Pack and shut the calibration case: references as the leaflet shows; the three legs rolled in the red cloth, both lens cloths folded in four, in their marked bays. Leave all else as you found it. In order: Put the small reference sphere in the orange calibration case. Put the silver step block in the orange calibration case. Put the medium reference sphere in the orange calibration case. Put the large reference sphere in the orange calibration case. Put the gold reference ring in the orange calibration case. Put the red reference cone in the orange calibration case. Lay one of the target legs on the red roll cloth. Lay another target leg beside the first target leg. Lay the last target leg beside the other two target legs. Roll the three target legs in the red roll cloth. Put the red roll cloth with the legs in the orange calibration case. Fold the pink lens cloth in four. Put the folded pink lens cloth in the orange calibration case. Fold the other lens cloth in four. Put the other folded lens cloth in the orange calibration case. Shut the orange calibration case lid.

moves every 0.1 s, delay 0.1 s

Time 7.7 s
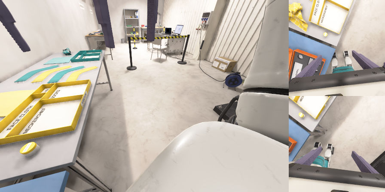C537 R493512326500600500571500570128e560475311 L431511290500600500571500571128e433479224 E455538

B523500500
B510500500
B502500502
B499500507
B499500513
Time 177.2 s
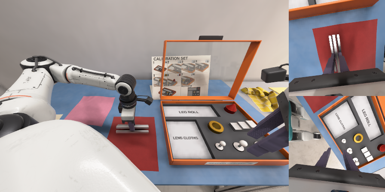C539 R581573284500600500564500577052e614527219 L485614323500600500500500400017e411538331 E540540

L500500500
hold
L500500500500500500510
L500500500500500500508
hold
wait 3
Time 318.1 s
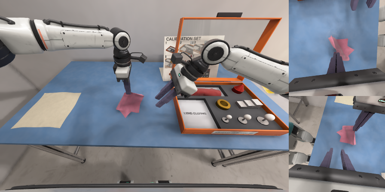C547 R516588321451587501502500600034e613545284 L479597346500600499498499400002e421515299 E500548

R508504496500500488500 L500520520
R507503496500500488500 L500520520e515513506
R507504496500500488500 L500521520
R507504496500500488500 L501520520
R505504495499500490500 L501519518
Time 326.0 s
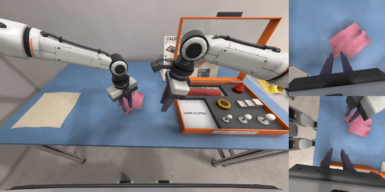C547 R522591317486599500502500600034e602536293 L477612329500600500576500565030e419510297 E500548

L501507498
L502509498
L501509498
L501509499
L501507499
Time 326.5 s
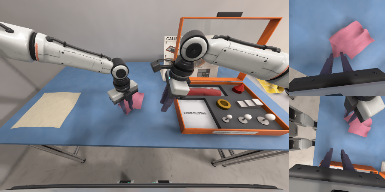C547 R522591317486599500502500600034e602536293 L478616328500600500576500565030e419512297 E500548

L500505500
L500503500
hold
hold
L500501500500500500495
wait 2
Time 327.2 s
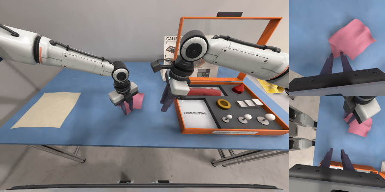C547 R522591317486599500502500600034e602536293 L478618328500600500576500565029e420513298 E500548

hold
hold
hold
L499501499500500500495
hold
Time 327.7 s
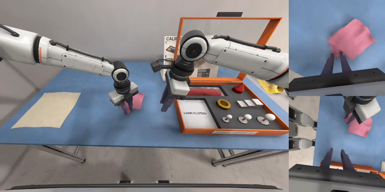C547 R522591317486599500502500600034e602536293 L478618328500600500576500565020e420513298 E500548

L500501500
L500501500500500500495
hold
hold
L500501500499500501495
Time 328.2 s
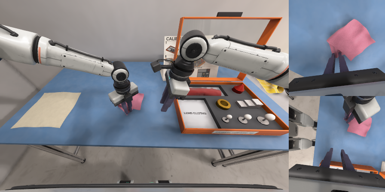C547 R522591317486599500502500600034e602536293 L478618328501600501576499564015e420513298 E500548

hold
L500501500500500500500
hold
L499501500500500500497
hold
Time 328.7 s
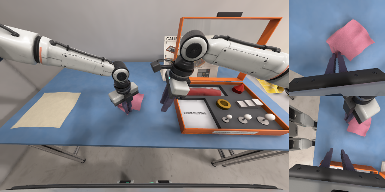C547 R522591317486599500502500600034e602536293 L478618328500600500576500564004e420513298 E500548

L500501500
L500501500500500500495
hold
hold
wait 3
L498499499500503500500
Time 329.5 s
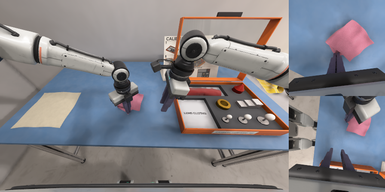C547 R522591317486599500502500600034e602536293 L478618328500600500576500564002e420513298 E500548

L497495498500506500500
L495491497500510500500
L493488496500513500500
L491489496500515500500
L489491496499516500500
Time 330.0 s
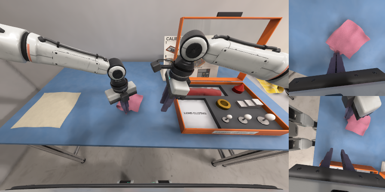C547 R522591317486599500502500600034e602536293 L475614326500600501586500550002e416511296 E500548

L488493496499517500500e488496494
L488494496500517500500
L487495496500517500500
L487495497500517501500
L487495497500517501500
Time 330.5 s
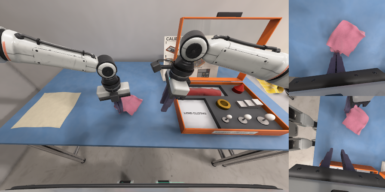C547 R522591317486599500502500600034e602536293 L468610324500600500598500520002e409510293 E500548

L488495497500517500500
L488496497499517500500
L488497498499517500500
L489498498500517500500e490499494
L489498498500517500500e491498494
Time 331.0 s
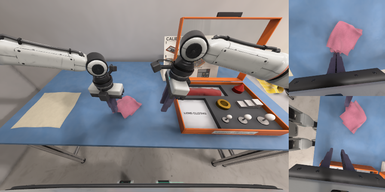C547 R522591317486599500502500600034e602536293 L462608323500600500599500487002e402511289 E500548

L488498499500517501500
L488498500500517501500
L490498500500515500500
L491498499500513500500
L493498499500511500500
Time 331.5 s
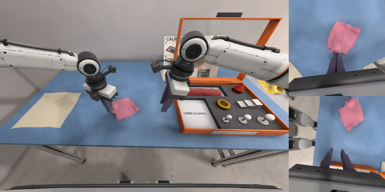C547 R522591317486599500502500600034e602536293 L456607322500600500591500458002e397512286 E500548

L495499500500508500500
L497500500500504500500
hold
hold
hold
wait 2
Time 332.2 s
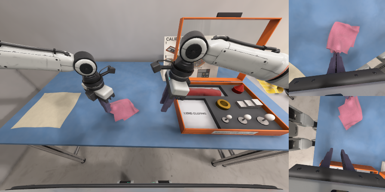C547 R522591317486599500502500600034e602536293 L454607322500600500586500449002e394512285 E500548

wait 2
R495502500500499500500 L500500501500501498500
R490503500500497500500 L500500501500503496500
R484505500500496500500 L499500500500504494500
R479506500500496501500 L500501500501505493500
R476507501500496501500 L500501501501506492500
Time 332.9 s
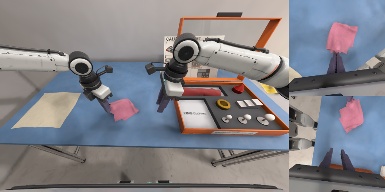C547 R518593317486599500498500600034e599537295 L453607322505600500584495446002e391514283 E500548

R474508501500495500497 L499501501501507491500
R472508501500494500500 L499501501501507490500
R472508500500494501500 L500500500501507490500
R473508500500495501500 L500500500501507490500
R473508501501495501500 L500500500500507490500
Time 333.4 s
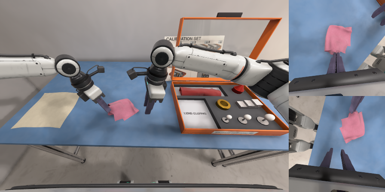C547 R502597317485599497487501599031e586539301 L453607323524597500573482434002e383520276 E500548

R472508501501494501500 L499500501500507490500e491509491
R472509501500493501500 L499500500501507490500
R473509501500492501500 L499500500501506490500
R473509501500492502500 L500500500501506490500
R473509501500492502500 L500500500501507491500
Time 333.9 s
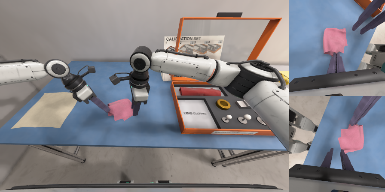C547 R487602318484599495474500597031e572542304 L453607323542591497559470426002e377526271 E500548

R473509501500491502500 L499500500501507491500
R473510502500491501500e475502500 L499500500500507490500
R474511502500492501500 L499499499500507490500
R477512502500494501500 L499499499501506491500
R481513501501496501500 L499500500501506492500
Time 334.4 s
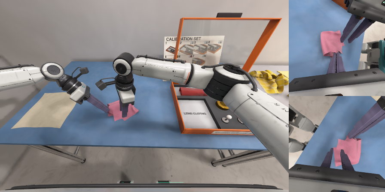C547 R472608319483598492459501591031e557544304 L453607322557582491543461418002e375531268 E500548

R486511501501498501500 L500500500500505494500
R491508501500499501500 L500500500500503496500
R496504501 L500500500
hold
hold
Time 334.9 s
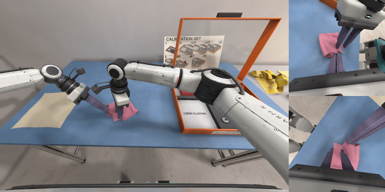C547 R467612319483598491456500590031e550547303 L452607323563577488534459416002e375534268 E500548

hold
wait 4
L500500500500501499500
R500501500
R499502501 L500500500500500500500
R499504501
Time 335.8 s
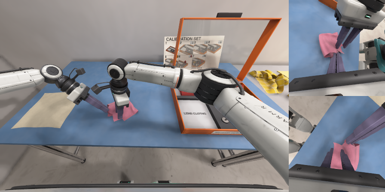C547 R467613319483598491456500590031e551547303 L452607323563576488534458416002e375535268 E500548

R499506500
R498508500
R498508501
R499508501
R500507500
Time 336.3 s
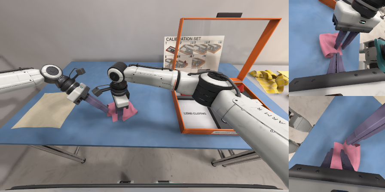C547 R466616320483598491456500590031e549549303 L452607323563577488534459416002e375534268 E500548

R500505500500500500497
R500503500
hold
hold
hold
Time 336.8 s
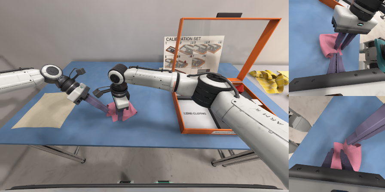C547 R466618320482598492456500590028e549550302 L452607323563577488534459416002e375534268 E500548

hold
hold
R500502500500500500495
hold
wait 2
R501502500500500499496
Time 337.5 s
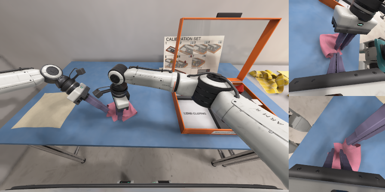C547 R466618320482598492456499590023e549550302 L452607323563577488534459416002e375534268 E500548

hold
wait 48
R500502499499500500495
hold
hold
hold
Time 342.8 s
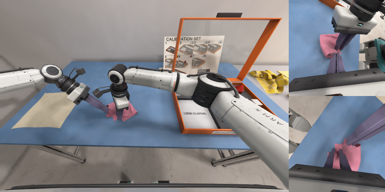C547 R466618320482598492456500590014e549550302 L452607323563577488534459416002e375534268 E500548

R501502500500500499495
hold
hold
hold
R501502499500500500497
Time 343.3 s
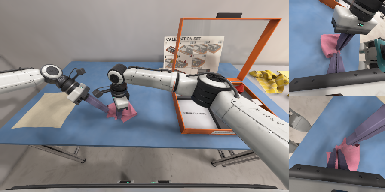C547 R466618320483598492456500590009e549550302 L452607323563577488534459416002e375534268 E500548

hold
R500502500499500500504
L500500500
hold
hold
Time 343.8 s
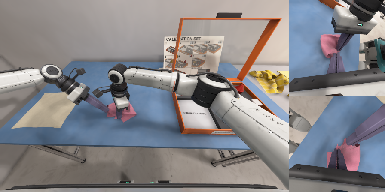C547 R466618320482598491456500590004e549550302 L452607323563577488534459416002e375534268 E500548

R501502500500500500495
hold
hold
hold
hold
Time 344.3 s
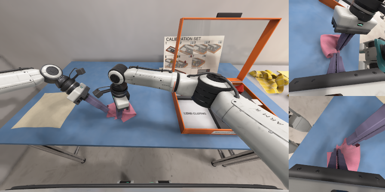C547 R466618320482598491456500590002e549550302 L452607323563577488534459416002e375534268 E500548

hold
hold
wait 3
R501499500 L500499500501501501500e499503498
R503495500500499499500 L499499500501501502500
R505490499 L499497500501502502500
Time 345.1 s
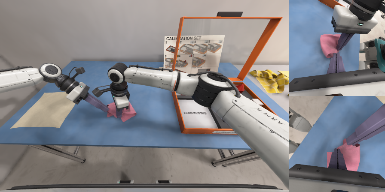C547 R466616319483598492456500590002e549549303 L452605323562577488534460415002e374533267 E500548

R506486499500498500500 L499496501502503503500
R509485499500497500500 L499497501503503504500
R511484500500496500500 L499496501503503505500
R513485500500495499500 L499495501504504505500
R514486501500495499500 L499496501504504505500
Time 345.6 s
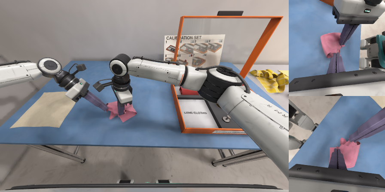C547 R470608319483598491451499587002e553546304 L452603323556582489532466412002e375532268 E500548

R514487501500495499500 L497496502503503504500
R515490501500496498500 L496496502502502504500
R515493501500497497500 L494498502502502504500
R514496501500498496500 L493499502502502504500
R512499501
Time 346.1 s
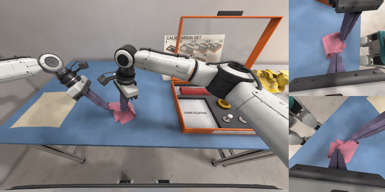C547 R474601320481598491444497583002e558543304 L453601323552585490528472408002e376530269 E500548

hold
hold
hold
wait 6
R506503500499500495512
R503503500499500495528
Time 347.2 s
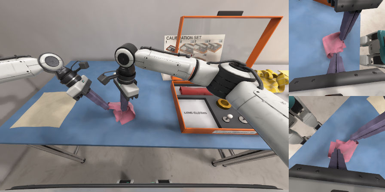C547 R475601320482598491444497583002e559543304 L454601323552585490527472408002e376530269 E500548

R502502500
R499500501500500498521
L500500500500500501500
L500500500
R500500499
